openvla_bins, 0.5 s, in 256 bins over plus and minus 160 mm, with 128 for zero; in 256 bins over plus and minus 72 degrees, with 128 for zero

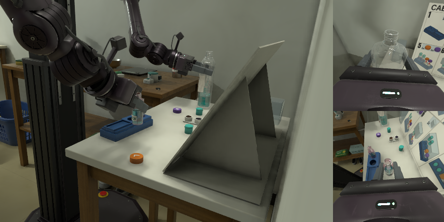R -71 -12 639, 45 35 82, 82 22 -53, 26. L 161 -150 966, 94 32 -12, -22 30 -93, 82. Base. Camera 289, 5 -95 -31

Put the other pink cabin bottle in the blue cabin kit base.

129 128 129 128 128 128 1 129 129 129 128 128 128 167 128 128 128
